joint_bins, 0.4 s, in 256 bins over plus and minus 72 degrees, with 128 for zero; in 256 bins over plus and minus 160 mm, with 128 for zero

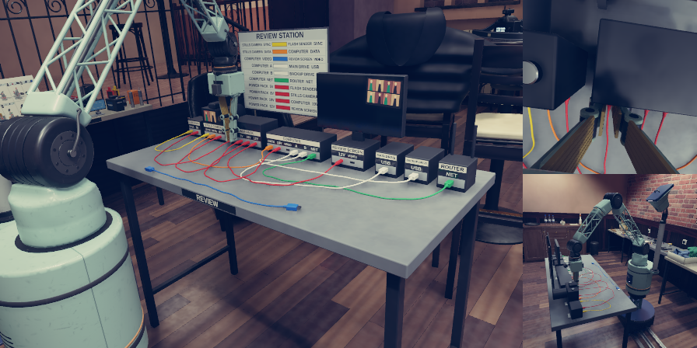R joints -20 42 96 0 44 20, 792 274 46, -2 0 -100, -1 -100 0, 10. Torso joints 17. Base. Camera -251 -874 466, 67 65 -36, 67 -74 -8

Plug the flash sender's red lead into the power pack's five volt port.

128 127 131 128 126 128 1 128 128 128 128
